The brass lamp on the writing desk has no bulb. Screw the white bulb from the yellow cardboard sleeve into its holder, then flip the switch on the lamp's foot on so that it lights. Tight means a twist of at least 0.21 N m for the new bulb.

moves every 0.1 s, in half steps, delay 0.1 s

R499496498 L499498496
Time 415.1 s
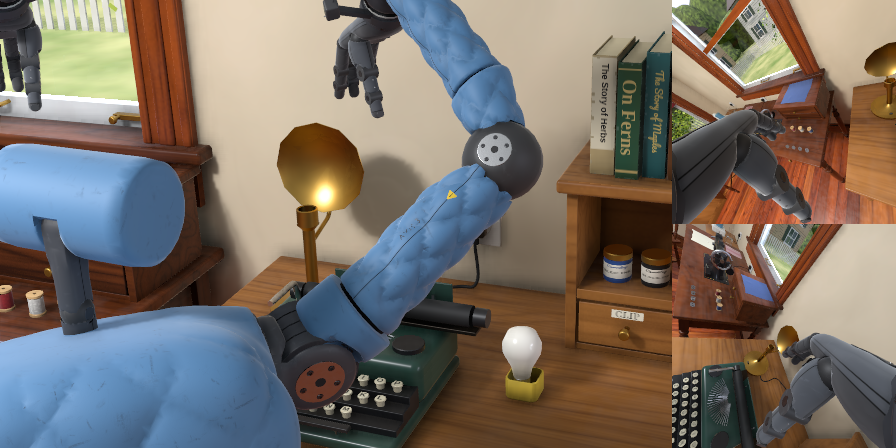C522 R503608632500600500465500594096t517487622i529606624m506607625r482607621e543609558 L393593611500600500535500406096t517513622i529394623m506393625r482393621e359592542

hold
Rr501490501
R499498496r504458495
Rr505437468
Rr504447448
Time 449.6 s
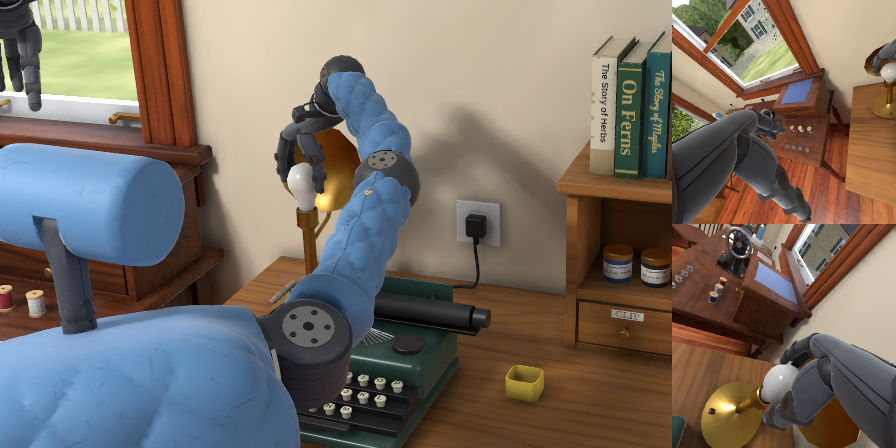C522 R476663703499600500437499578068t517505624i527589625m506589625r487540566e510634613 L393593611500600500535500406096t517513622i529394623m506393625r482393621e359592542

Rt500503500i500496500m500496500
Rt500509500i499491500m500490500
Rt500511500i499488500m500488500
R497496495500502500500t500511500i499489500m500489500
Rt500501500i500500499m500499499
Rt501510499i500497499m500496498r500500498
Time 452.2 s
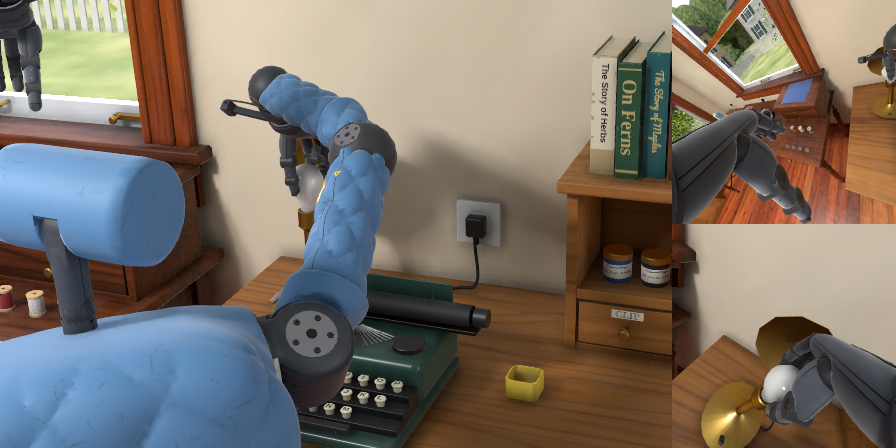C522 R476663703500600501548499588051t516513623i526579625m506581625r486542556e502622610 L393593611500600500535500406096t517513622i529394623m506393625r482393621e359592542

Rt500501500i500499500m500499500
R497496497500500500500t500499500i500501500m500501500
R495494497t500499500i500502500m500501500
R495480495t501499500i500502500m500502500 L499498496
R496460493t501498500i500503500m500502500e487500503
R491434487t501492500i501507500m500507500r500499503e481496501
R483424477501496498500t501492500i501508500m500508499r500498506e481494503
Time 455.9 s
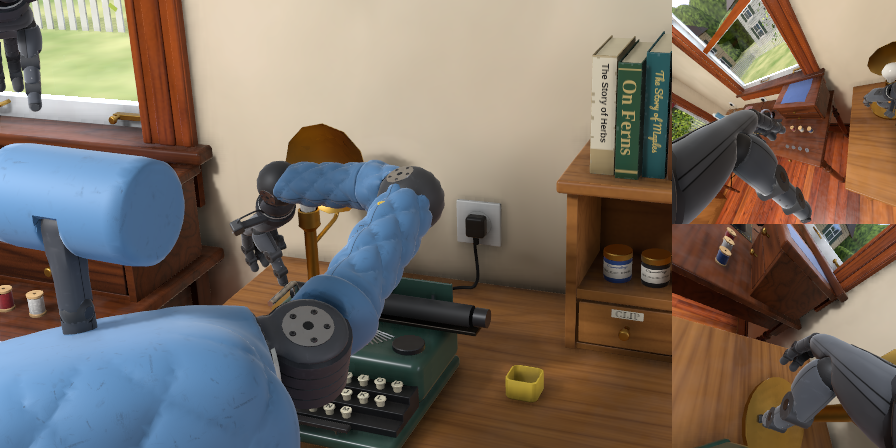C522 R459703692515598509449500586071t516503624i528590625m506591625r487540567e518641611 L393593611500600500535500406096t517513622i529394623m506393625r482393621e359592542

R504558501e487516511
R503552503e487520511
R506538510
R510518515
R512506518
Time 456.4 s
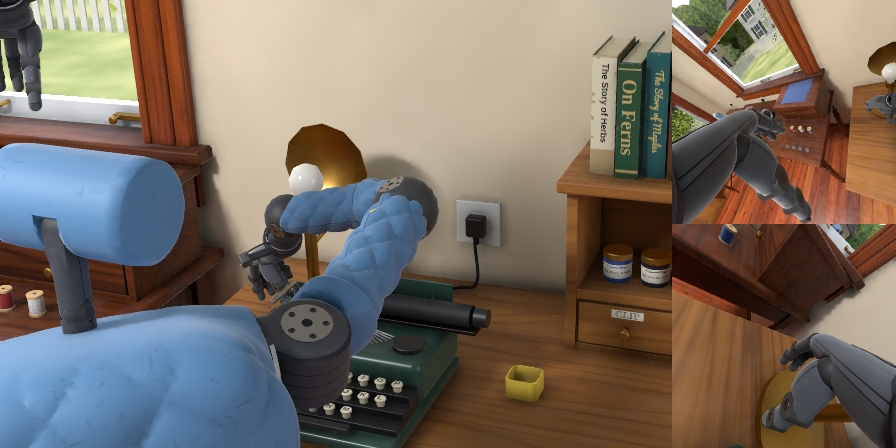C522 R460715694515598509448500586071t516503624i528590625m506591625r487540567e516644613 L393593611500600500535500406096t517513622i529394623m506393625r482393621e359592542

R512498518
R508496510t500501500
R501496502
hold
hold
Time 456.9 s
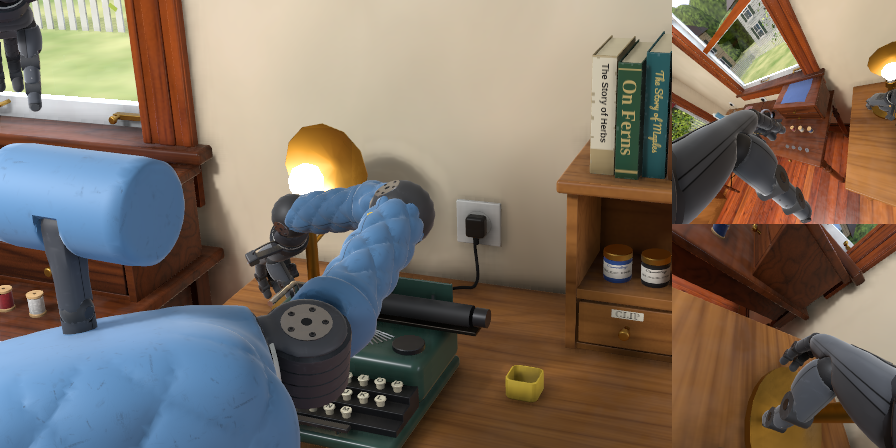C522 R462716698515598509449500586071t517503624i528590625m506591625r487540567e515645614 L393593611500600500535500406096t517513622i529394623m506393625r482393621e359592542

R493482486
R488466476
R485448471
R485434471
R488414476
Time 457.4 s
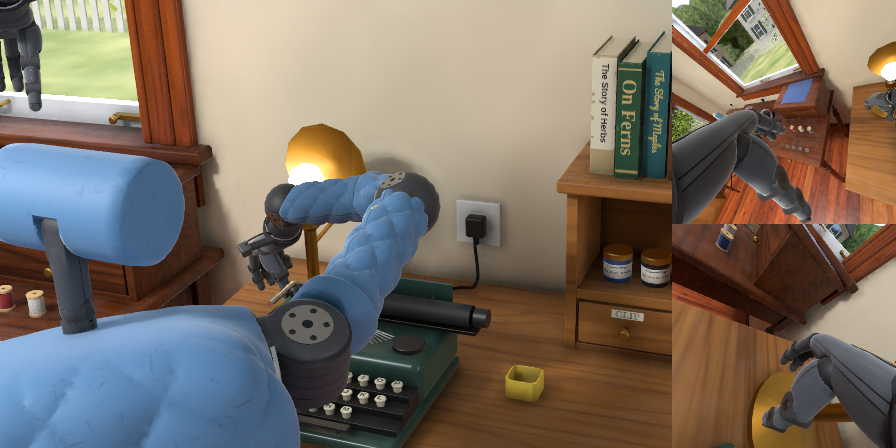C522 R460706693515598509448500586071t517503624i528590625m506591625r487540567e517640612 L393593611500600500535500406096t517513622i529394623m506393625r482393621e359592542

R491396481
R489388478
R484388473
R477392463e497468487
R473398453e495466486
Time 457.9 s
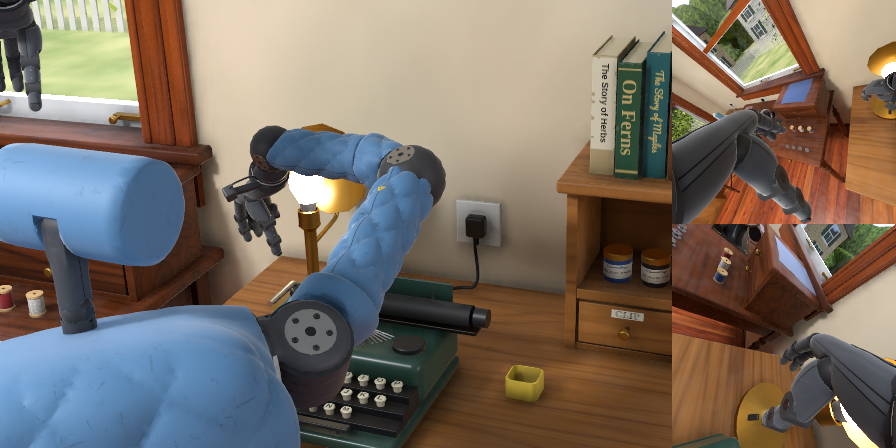C522 R456678686515598509448500586071t517503624i528590625m506591625r487540567e519629607 L393593611500600500535500406096t517513622i529394623m506393625r482393621e359592542

R475410454
R478420459
R484444469
R489464478
R495482488
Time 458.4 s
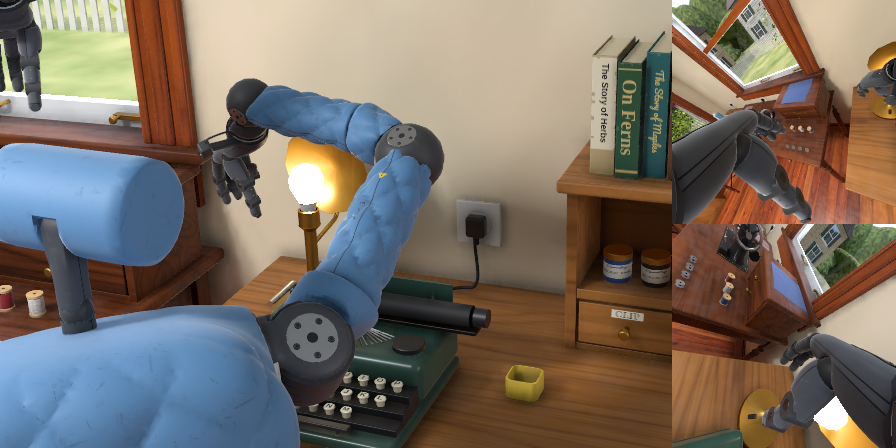C522 R451661677515598509448500586071t517503624i528590625m506591625r487540567e518622604 L393593611500600500535500406096t517513622i529394623m506393625r482393621e359592542

R497490495
hold
hold
hold
hold
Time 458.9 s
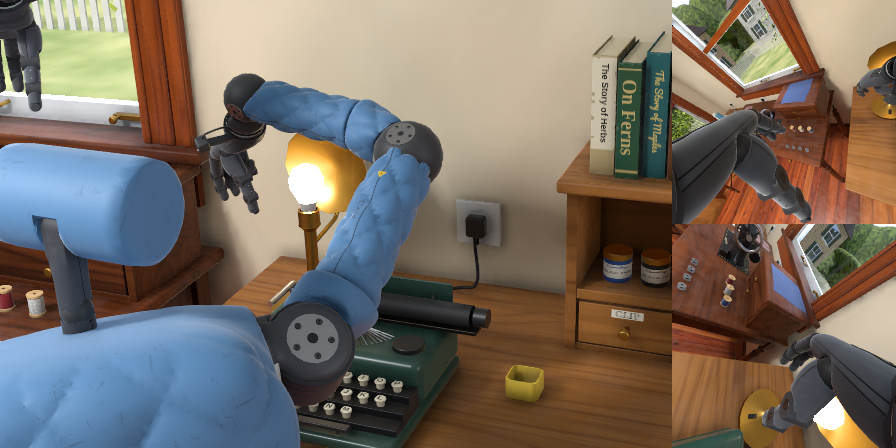C522 R451660677515598509448500586071t517503624i528590625m506591625r487540567e517621603 L393593611500600500535500406096t517513622i529394623m506393625r482393621e359592542

hold
hold
hold
hold
hold
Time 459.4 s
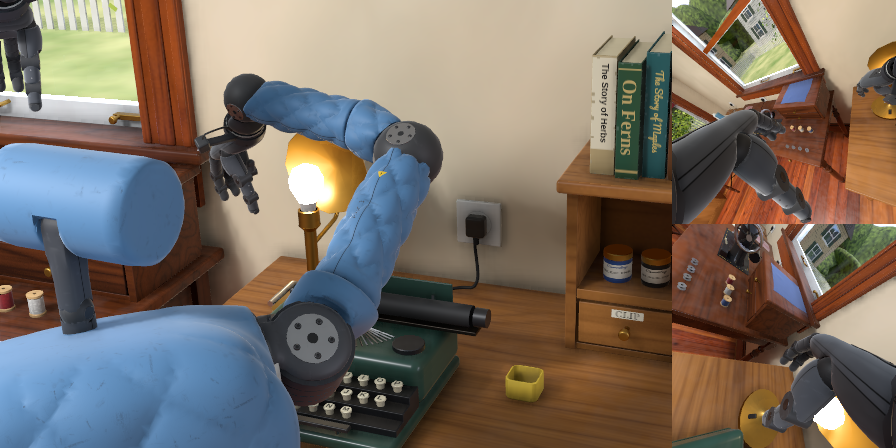C522 R451660677515598509448500586071t517503624i528590625m506591625r487540567e517621603 L393593611500600500535500406096t517513622i529394623m506393625r482393621e359592542

done
